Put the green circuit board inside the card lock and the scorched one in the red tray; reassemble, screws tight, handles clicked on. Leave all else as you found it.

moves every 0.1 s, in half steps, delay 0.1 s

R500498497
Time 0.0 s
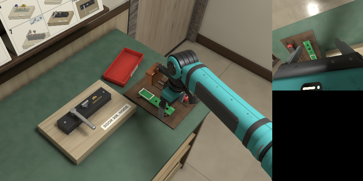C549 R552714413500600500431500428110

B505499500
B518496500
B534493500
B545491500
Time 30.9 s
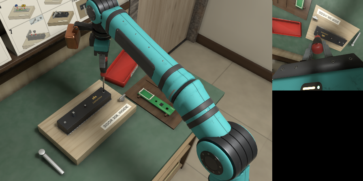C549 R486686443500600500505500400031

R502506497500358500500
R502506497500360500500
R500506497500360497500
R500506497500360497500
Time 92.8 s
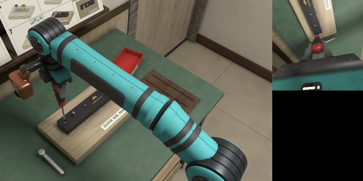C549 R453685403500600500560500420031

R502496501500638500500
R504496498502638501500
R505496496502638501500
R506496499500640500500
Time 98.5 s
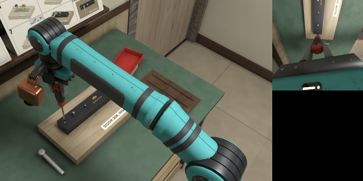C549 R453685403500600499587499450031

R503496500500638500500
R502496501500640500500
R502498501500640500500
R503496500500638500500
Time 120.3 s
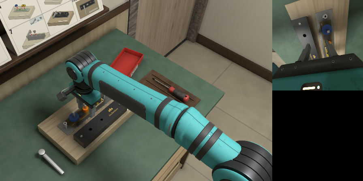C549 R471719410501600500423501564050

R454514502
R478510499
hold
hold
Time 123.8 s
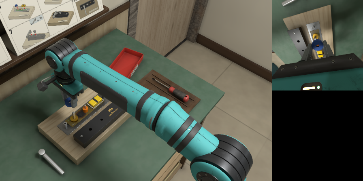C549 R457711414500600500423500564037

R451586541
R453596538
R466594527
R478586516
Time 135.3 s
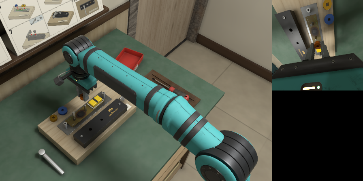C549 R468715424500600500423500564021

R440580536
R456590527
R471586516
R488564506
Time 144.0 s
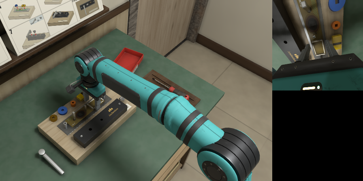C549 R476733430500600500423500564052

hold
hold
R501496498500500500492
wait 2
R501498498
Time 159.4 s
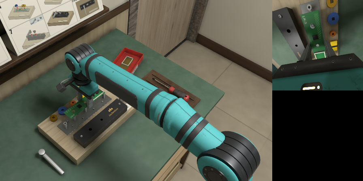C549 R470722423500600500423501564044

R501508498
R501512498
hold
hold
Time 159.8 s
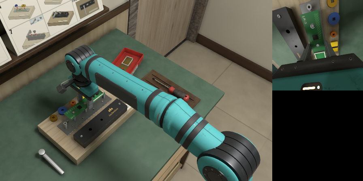C549 R470724423500600500423501564044

hold
hold
R501514498
R501532498
R501548498
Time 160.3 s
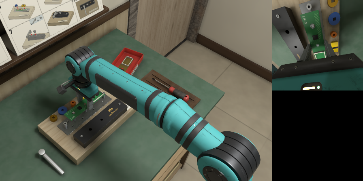C549 R470725423500600500423500564044

R502550501
R503540500
R503528500
R501514498
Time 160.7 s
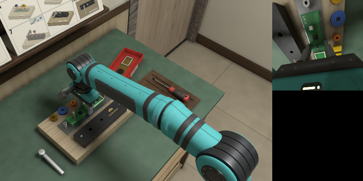C549 R470733423500600499423501564044

hold
hold
hold
R501498498502500501514
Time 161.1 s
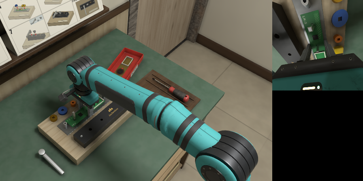C549 R470735423500600500423500564044

hold
hold
hold
hold
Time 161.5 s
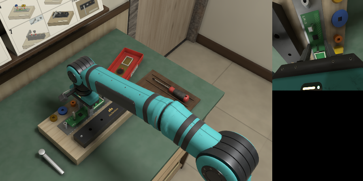C549 R470735423500600500423500564044

hold
hold
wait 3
R501482498
R501462498
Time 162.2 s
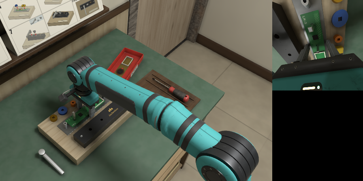C549 R470735423500600500423500564058

R497434498
R489418495500500500492
R465422487
R439440479498500499494
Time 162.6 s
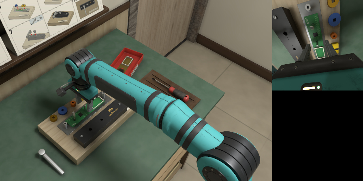C549 R469725422500600501423500564050

R413464470
R397480465
R394494463
R400504465
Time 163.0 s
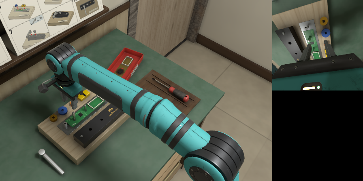C549 R454719418501600500423501564044

R422528471500502503500
R445548480
R474556489
R489550495
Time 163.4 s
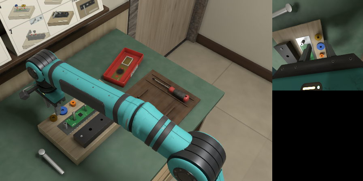C549 R441724413500600500424500564044

R498530499
hold
hold
hold
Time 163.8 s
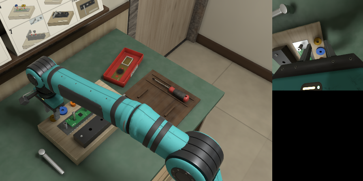C549 R440730413500600500424500564044

R501512498
R501528498
R501536498
R503532500
R503520500
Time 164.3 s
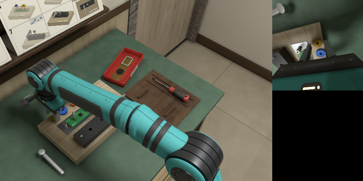C549 R439734413500600500424500564044

hold
hold
hold
R501496498500500500460
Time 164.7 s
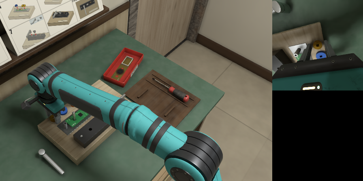C549 R440737413500600500424500565044

R501496498500498500460
R503498500500498500460
R502498501
hold
hold
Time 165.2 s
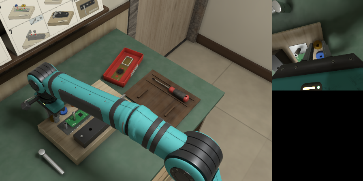C549 R439737413500600500423500564029

hold
R506480499
R511462498
R534440497
R558426495
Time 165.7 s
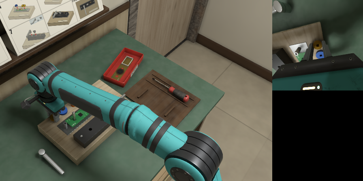C549 R440734413500600500423500564029

R578420494
R588422494
R580440495
R565464495
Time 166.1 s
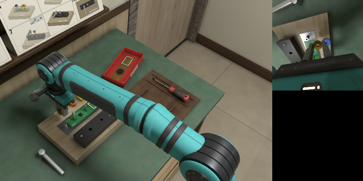C549 R451722412499600500423499564029

R542494496
R526514499
R513518499
hold
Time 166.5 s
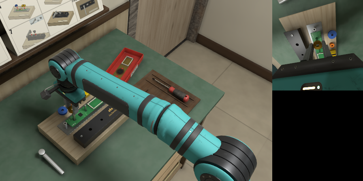C549 R460719411500600500423500564029

hold
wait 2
R501498498
R501500498
R501502498
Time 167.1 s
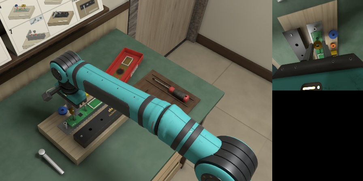C549 R460721411500600500423500564029

R501504498
R501508498
R501510498
R501508498
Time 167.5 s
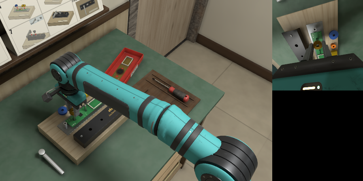C549 R460722411500600500423500564029

hold
hold
hold
R503512500
R503530500
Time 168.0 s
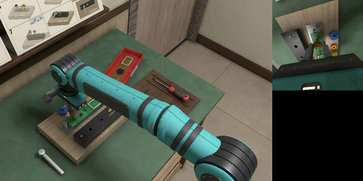C549 R460723411500600500423500564029

R503546500
R501548498
R501538498
R501526498
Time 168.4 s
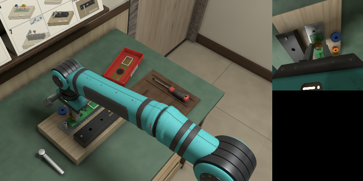C549 R460730411500600500423500564029

R503514500
hold
hold
hold
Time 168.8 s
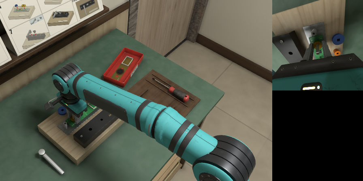C549 R460734411500600500423500564029

hold
hold
R501498498500500500514
hold
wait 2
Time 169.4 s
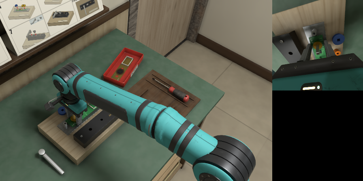C549 R460734411500600500423500564043

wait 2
R503482500
R502462501
R502434501
R500416503500500500493
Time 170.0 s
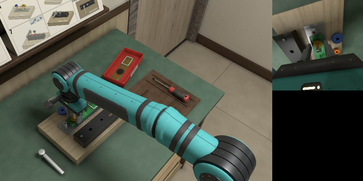C549 R460730411500600500423500564043

R498420516
R494438535
R489474561
R485504580
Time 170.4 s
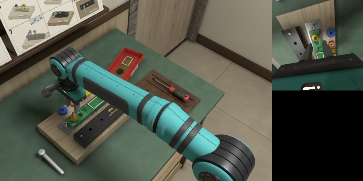C549 R459718415500600500423500564036

R484530587
R487542579
R492546553
R496540529
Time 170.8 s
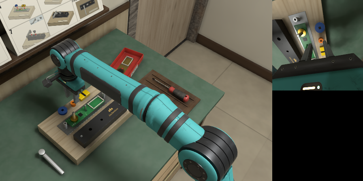C549 R457723429500600500423500564036

R499526512
R500512503
hold
hold
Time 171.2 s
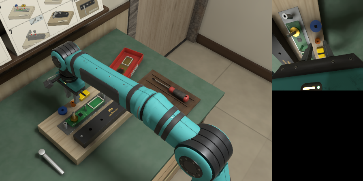C549 R456728432500600500423500564036

hold
R501516498
R500534497
R498544499
R501540498
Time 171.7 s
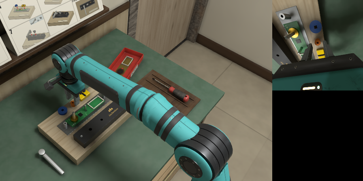C549 R456732431500600500423500564036

R501524498
hold
hold
hold
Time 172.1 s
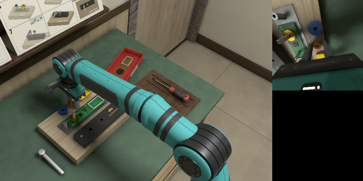C549 R456736431500600500423500564036

R503496500500500500464
hold
hold
R501498498
hold
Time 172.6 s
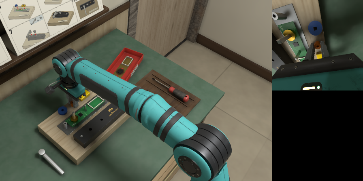C549 R456736431500600500423500564021

hold
R504484498
R508468496
R521446488
R536434477
R552428468
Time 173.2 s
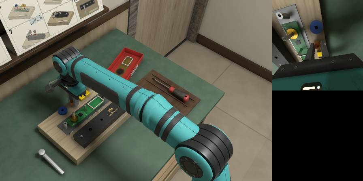C549 R457732431500600500423500564021

R560432464
R555452468
R544474473
R528500481
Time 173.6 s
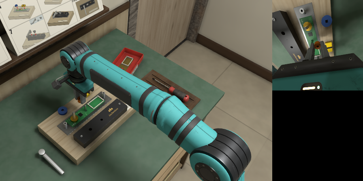C549 R466721425500600500423500564021

R517516490
R508518496
hold
hold
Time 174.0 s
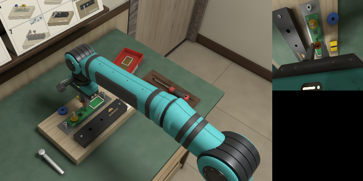C549 R470723423500600500423500564021

hold
R500498497
R500500497
R500502497
R501504498
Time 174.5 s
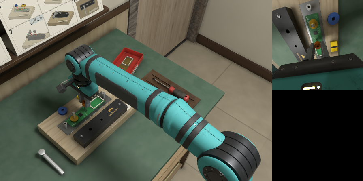C549 R470723423500600500423500564021

R501508498
R502510497
R502508497
hold
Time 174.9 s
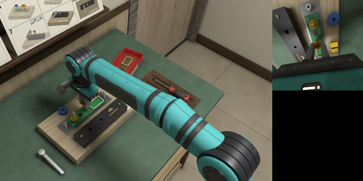C549 R470725423500600500423500564021

R501500498
hold
hold
hold
R501508498
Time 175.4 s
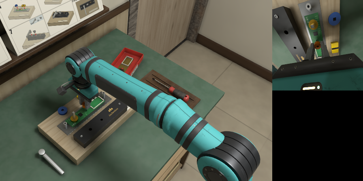C549 R470726423500600500423500564021

R501520498
R501532498
R501534498
R501528498
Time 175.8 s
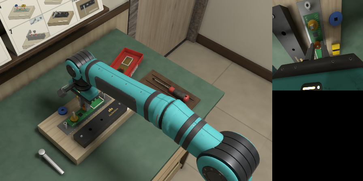C549 R470730423500600500423500564021

R501518498
R501508498
R501502498
hold
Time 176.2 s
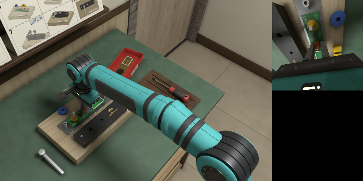C549 R470733423500600500423500564021

hold
R501498498500500500515
hold
hold
hold
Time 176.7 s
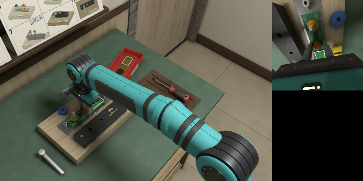C549 R470733423500600500423500564036

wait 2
R501478498
R500458500
R493438500
R480434498500500500514
R454454496
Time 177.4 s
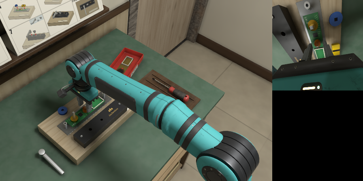C549 R469728423500600500423500564036

R426484496
R406516497
R401532498
R421534497
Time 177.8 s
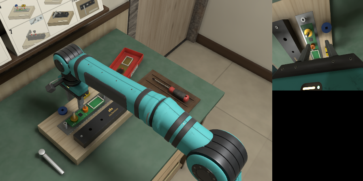C549 R459723423500600500423500564050

R446530496
R475518497
hold
hold
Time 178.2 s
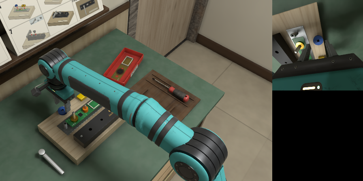C549 R447729422501600500423501564050

hold
R500514500
R500528500
R500538500
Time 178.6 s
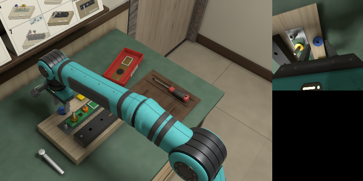C549 R447731422500600500423500564050

R500532500
R501520498
hold
R503500500
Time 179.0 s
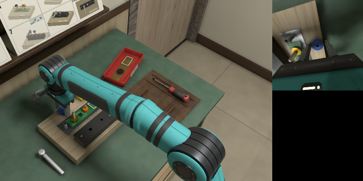C549 R447736422500600500423500564050

R503498500
R503498500500500500460
R501498498500500500460
R501498498500500500460
R501496498500500500490
